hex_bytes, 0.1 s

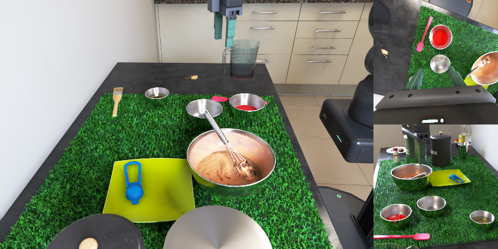R 100 240 776, 1 100 1, 32 0 -95, 64. Camera 509, -1 57 82, 100 2 0

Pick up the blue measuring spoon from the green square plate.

6DC89986A8167F06A987A
